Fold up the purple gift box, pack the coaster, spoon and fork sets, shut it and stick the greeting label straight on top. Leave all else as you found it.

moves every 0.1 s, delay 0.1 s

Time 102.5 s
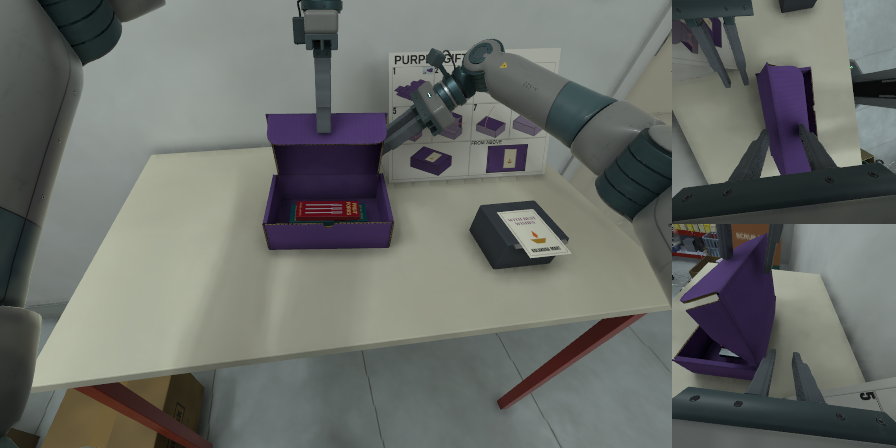C545 R520596402425567498498501600030e601555321 L497569380500598482502482402054e431513340 E510545

R431539489e471525507 L502521471
R448529485e483518503 L502524471505500499500
R471516484500501501500e498511499 L501525472511500499500
R489505487e504504499 L501525474517500500500
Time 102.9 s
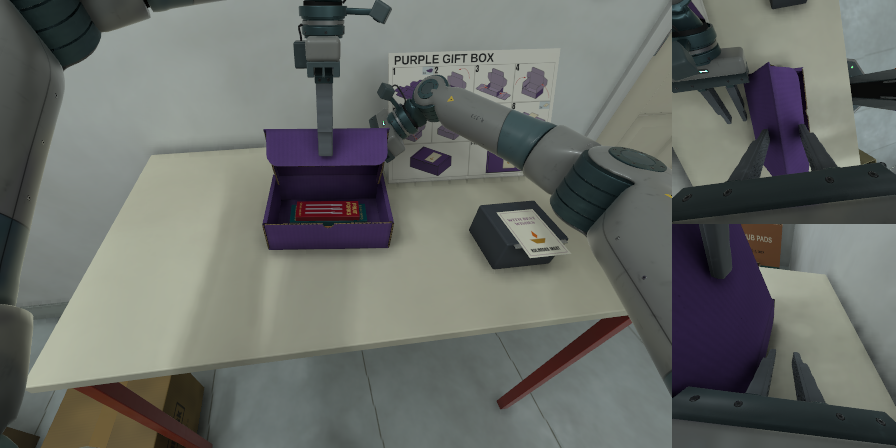C545 R499609398424565498498500600030e592564324 L498577369500599487502487401054e422514339 E510545

Re504503499 L501524477520500500500
L501524481520500500500
L501524484519500500500
L501524487517500500500
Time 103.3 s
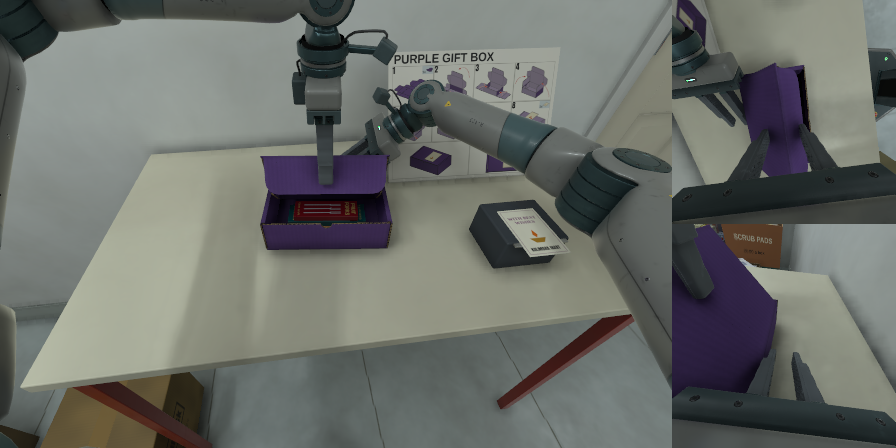C545 R498608397424564499498500600029e593563324 L498583364499600508502508400055e417511337 E510545

L500523490514500499500
L500520492511500499500e499501501
L500518494508500499500e501502502
L500515494505500500500
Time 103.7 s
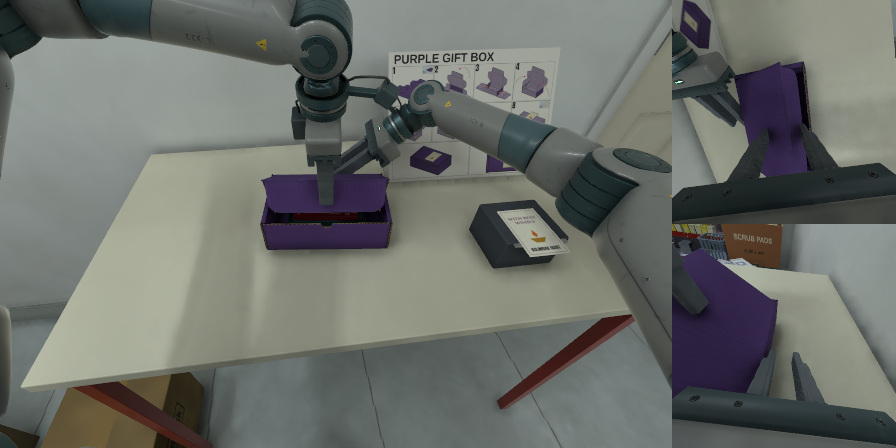C545 R498609397424564499499500600030e593563324 L498591360500597526502526403055e415510336 E510545

L500514495
L500512496499500500500
L500511495496500500500
L500511493491500499500
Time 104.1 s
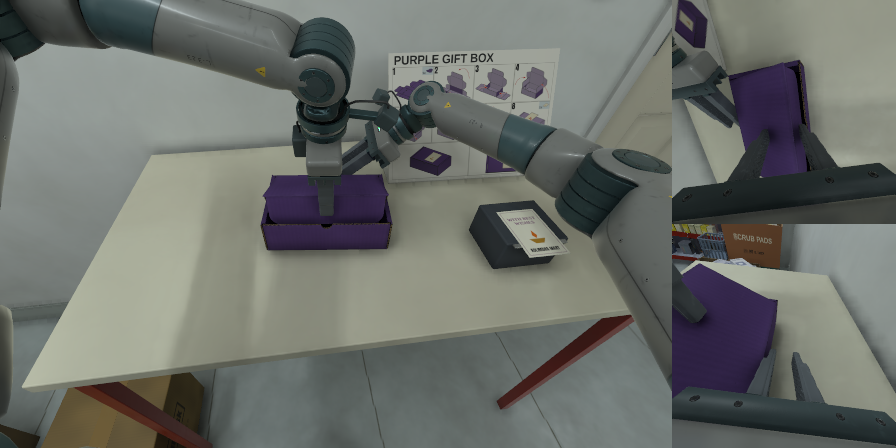C545 R498609397424564499499500600030e593563324 L498594359499596528502528404055e416511336 E510545

L500513491485500499500
L500514490481500499500
L500514492479500500500
L501513494483500500500
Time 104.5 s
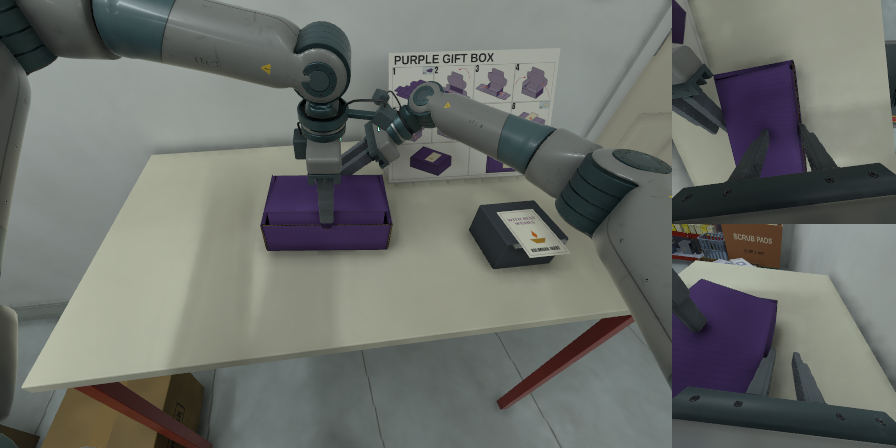C545 R498609397424564499499500600030e593563324 L498598356500599513502513401054e415515338 E510545

L501511496489500500500
L501508497
L500504498
hold
